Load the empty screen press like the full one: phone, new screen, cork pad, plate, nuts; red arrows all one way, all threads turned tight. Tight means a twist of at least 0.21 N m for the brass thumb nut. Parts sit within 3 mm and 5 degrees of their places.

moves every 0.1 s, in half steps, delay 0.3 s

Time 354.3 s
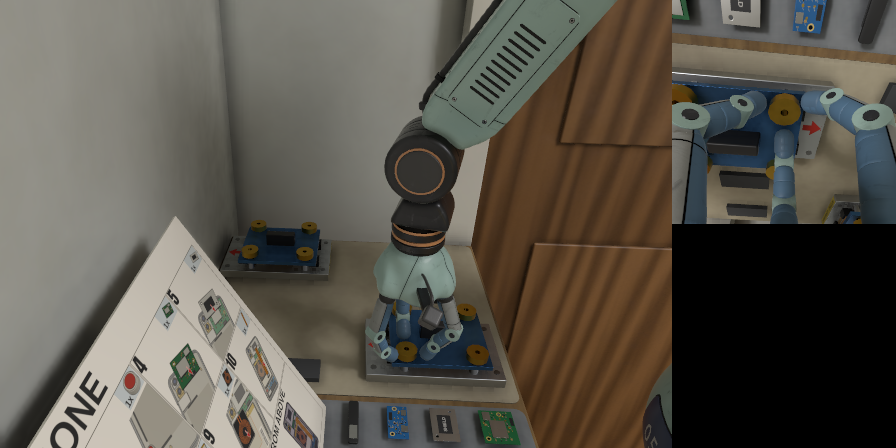C530 R525613374500600500407500536033t500475646i521512647m479512646e575481359

R500500500498392501500
R500500500500392500500
R500500500500390500500
R500500500498390501500
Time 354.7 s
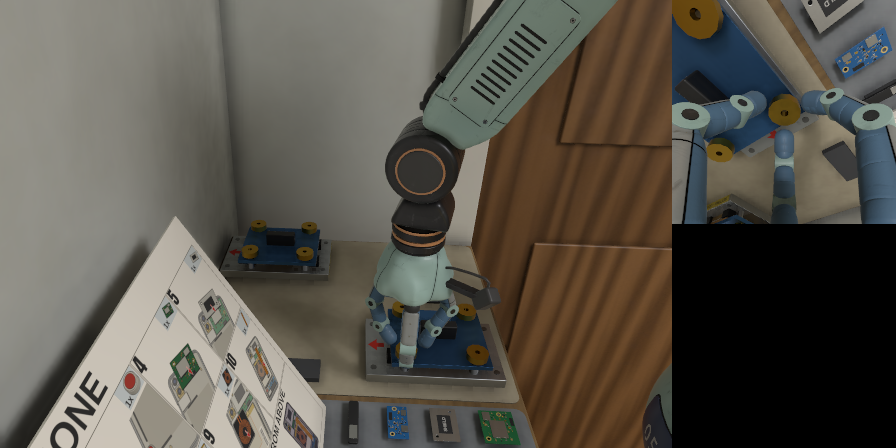C530 R525613374500600500411500455033t500475646i521512647m479512646e575481359

R500500500498390501500
R500502500500390500500
R500506500500392500500
R500508500498392501500
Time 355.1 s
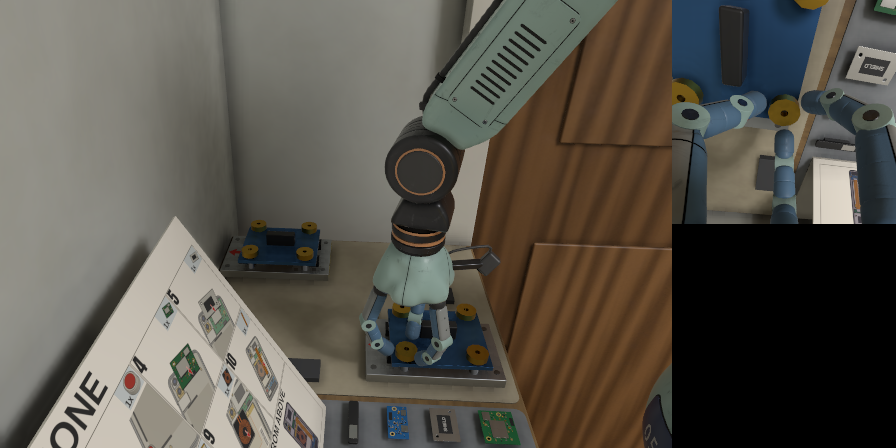C530 R525613374500600500472500404033t500475646i521512647m479512646e575481359

R500508500498398501500
R500504500500438500500
R500502500500478500500
hold
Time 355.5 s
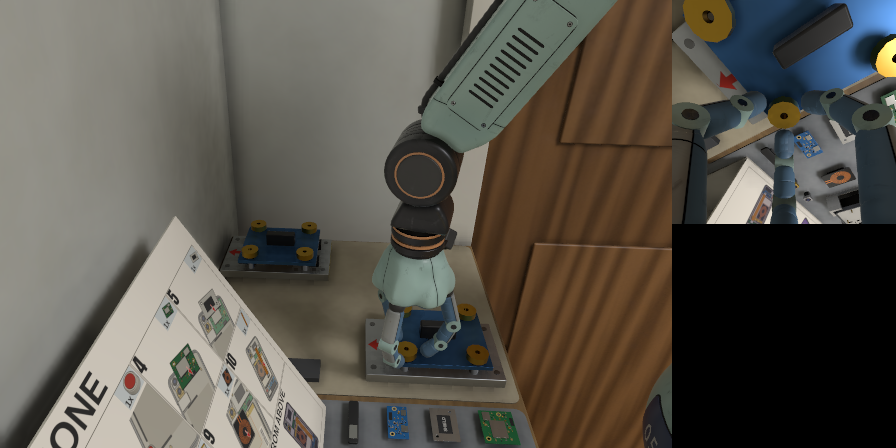C530 R525615374500600500553500415033t500475646i521512647m479512646e575482359

hold
hold
hold
hold
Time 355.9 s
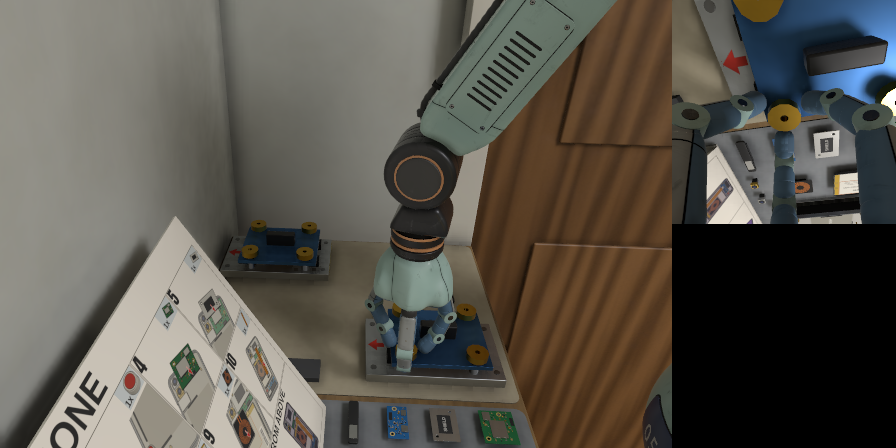C530 R525615374500600500574500433033t500475646i521512647m479512646e574482359

R500502500
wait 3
Rt500504501i495497500m504498501
hold
Rt500504500i495497500m504497500
Rt500506500i495497500m505496500
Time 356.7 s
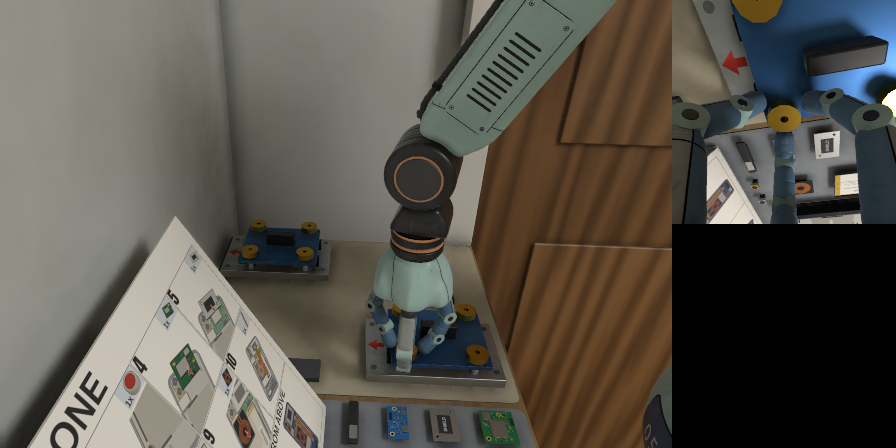C530 R525615374500600500574500433033t500475646i521512647m479512646e574482359

Ri499500499m501499499
Rt500504498i493496497m507496497
Rt500514492i480489488m520489488
Rt500523487i470483479m530483479
R500498500500508500500t500525485i467481475m533481475
R500498500500524500500
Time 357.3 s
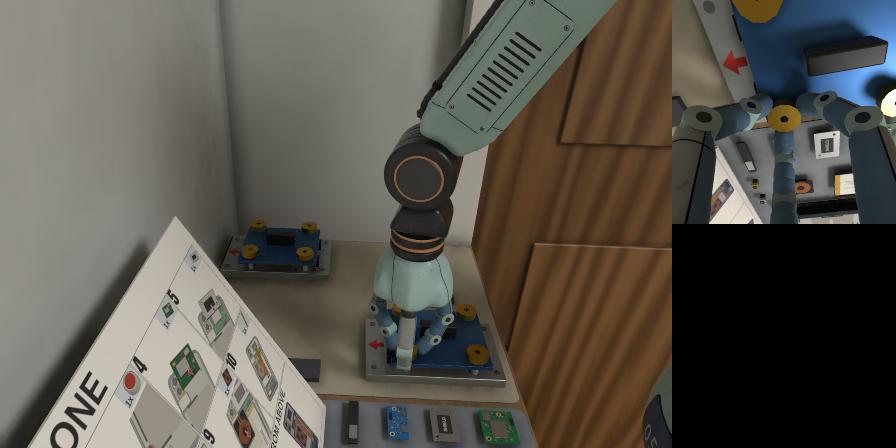C530 R525615374500600500574500433023t500481647i517510647m483510647e574482359

R500498500500542500500i468482476m531481476
R500498500500558500500
R500498500502576499500
R500498500502592499500
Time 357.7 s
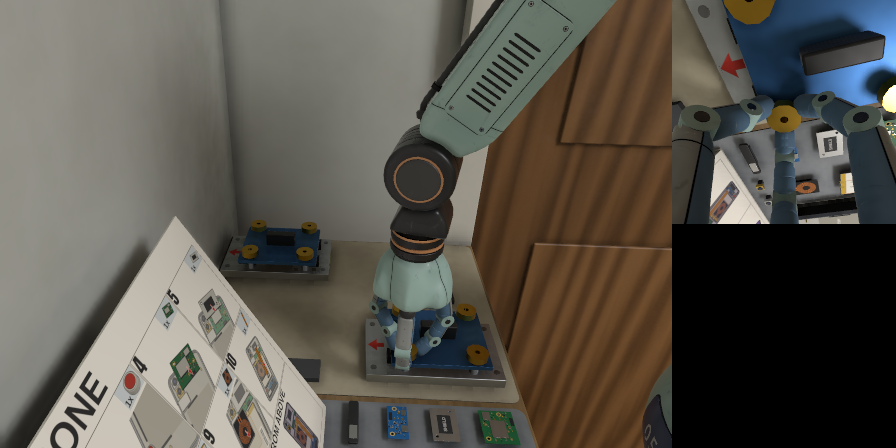C530 R525616374500600500568499427020t500482646i516508646m484510646e574482359

R500498500501600502500
R500498500501604502500
R500498500502600499500
R500498500502588499500
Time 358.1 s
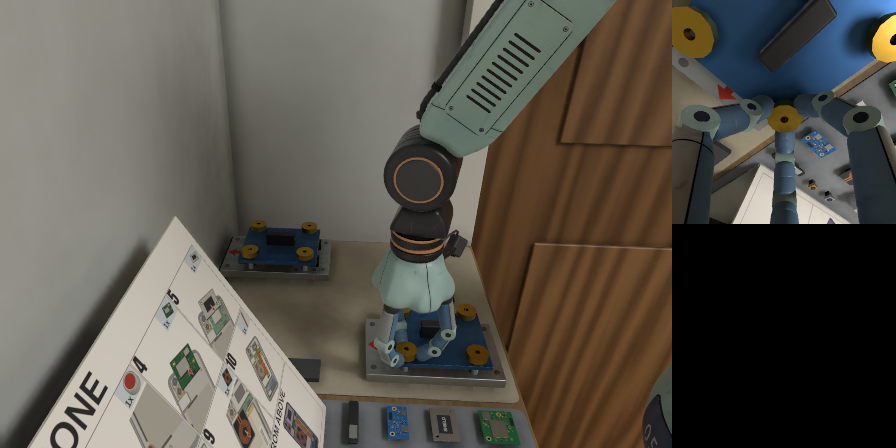C530 R525616374500600500519500402020t500482646i516508646m484510646e574482359

R500498500500576500500
R500498500500564500500
R500498500500554500500i467484476m530480477
R500498500500546500500
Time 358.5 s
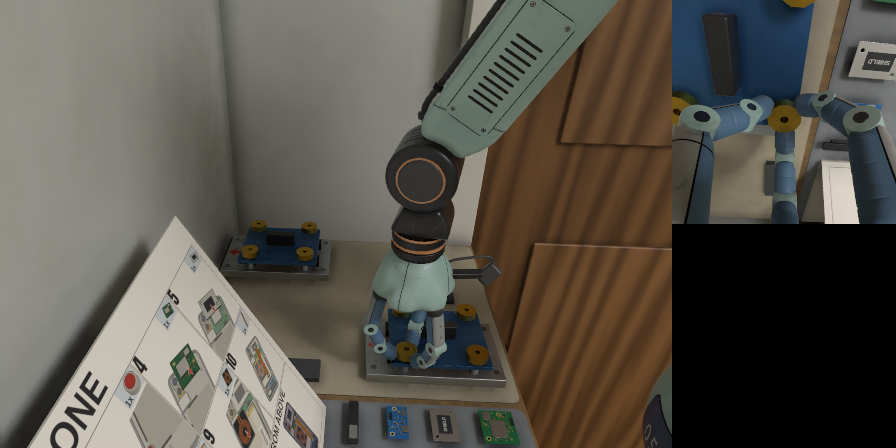C530 R525616374500600500448500415020t500482646i516508646m484510646e574482359

R500498500500538500500
R500498500500534500500
R500498500500530500500i466486476
R500498500502526499500
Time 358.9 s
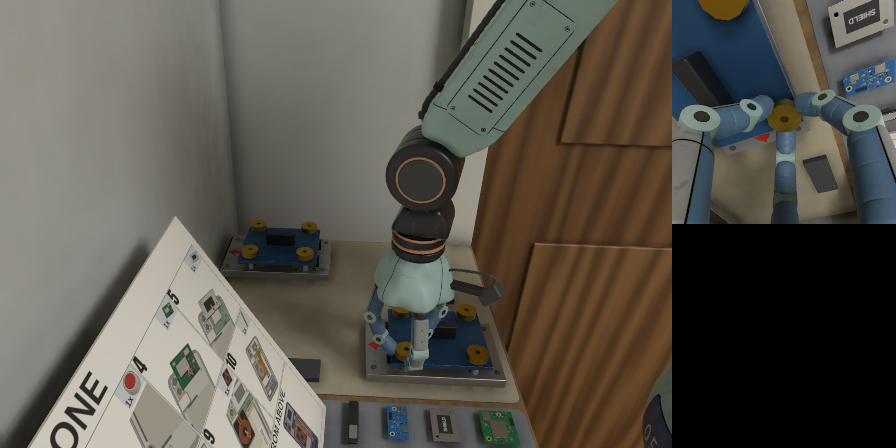C530 R525616374500600500415500447020t500482646i517507646m485511646e574482359

R500498500502524499500i465487476m527478478
R500498500500524500500
R500498500500522500500
R500498500500520500500i464488476m527477478
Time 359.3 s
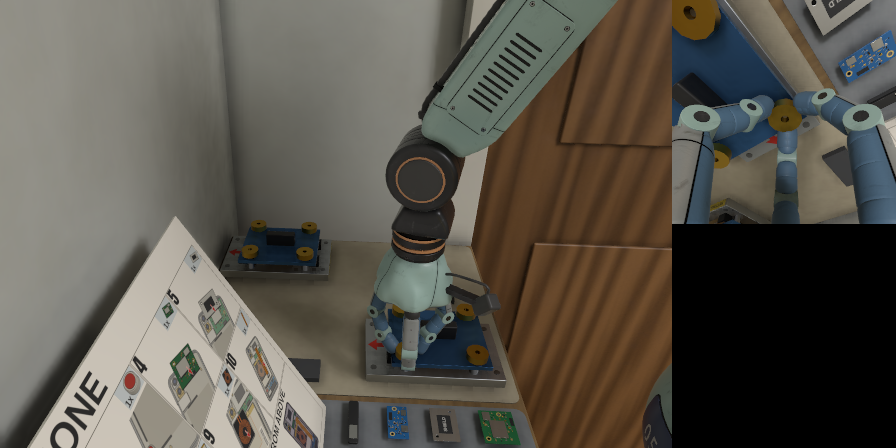C530 R525616374500600500406500465020t500482646i517507646m486512646e574482359

R500498500500518500500
R500498500500518500500i464489476m526476478
R500498500500518500500
R500498500500518500500
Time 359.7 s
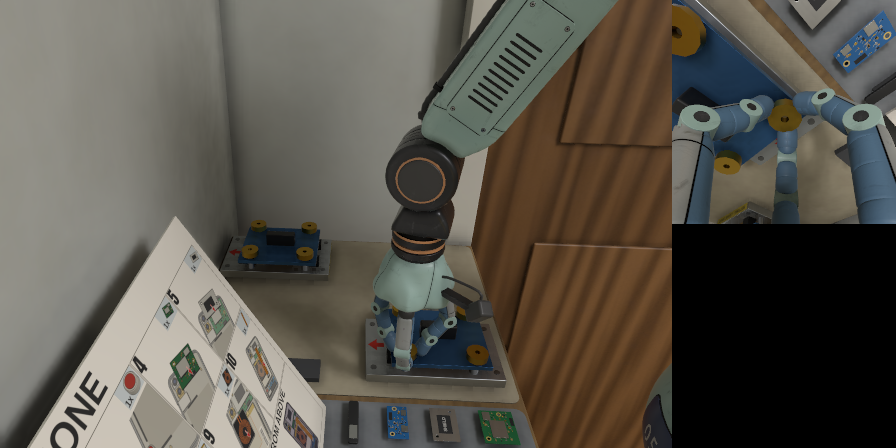C530 R525616374500600500402500482020t500482646i517507646m486512646e574482359

R500498500500518500500
R500498500500516500500i463490475m526475477
R500498500502516499500
R500498500502516499500
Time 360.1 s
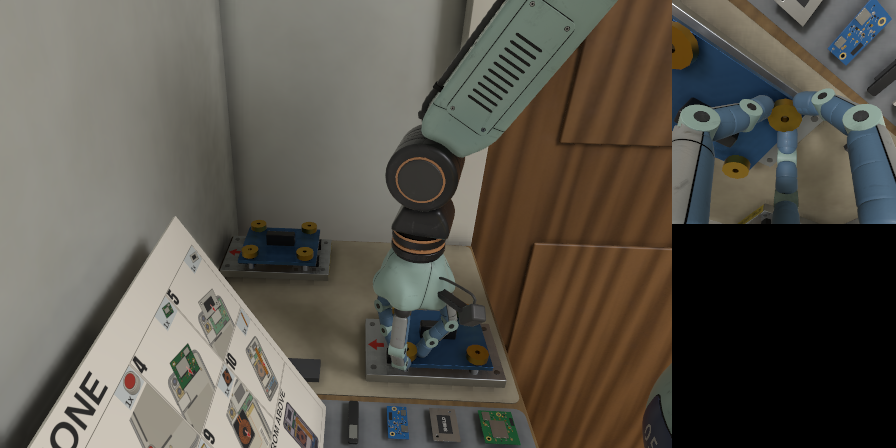C530 R525616374500600500400500492020t500482646i517507646m486512646e574482360

R500498500500516500500t501524485i462491475m525474477
R500498500500514500500
R500498500500514500500
R500498500500516500500
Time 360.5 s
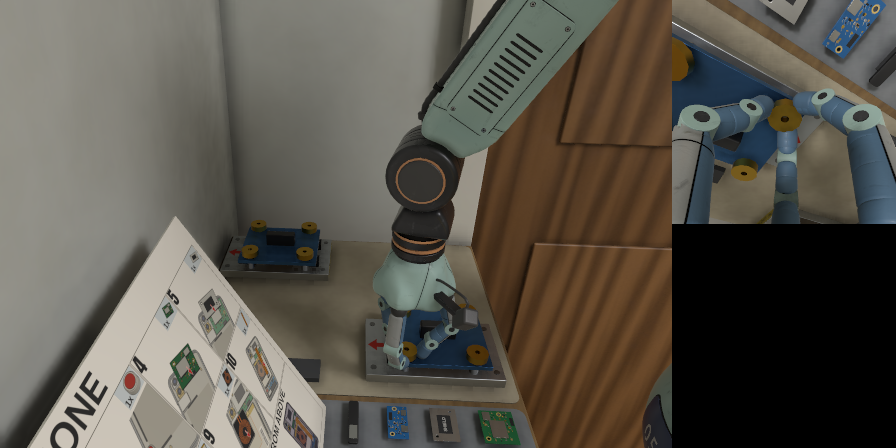C530 R525616374500600500400500503021t500482646i517507646m486512646e574482359

R500498500500514500500t501524486i462492475m524472477
R500498500500514500500
R501498502500514500500
R501498504500512500500t501524486i463494476m525470476
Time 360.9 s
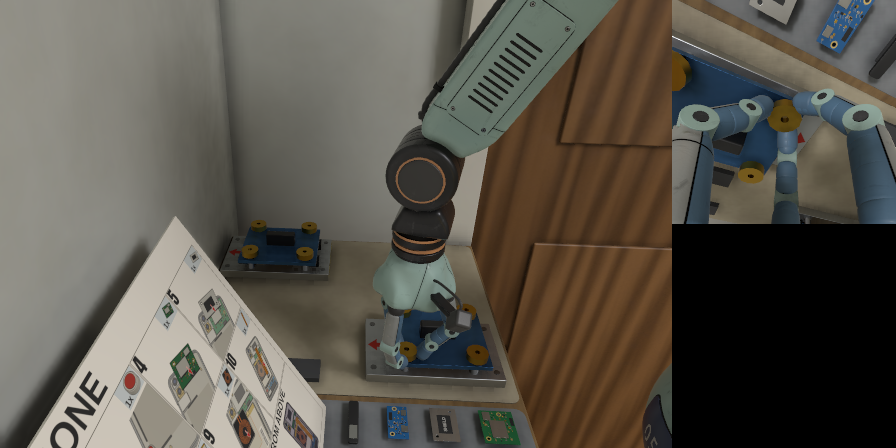C530 R525616374500600500401500513021t500482646i517507646m486512646e574482359

R501498504500510500500
hold
Rt501524486i463496476m525469476
hold
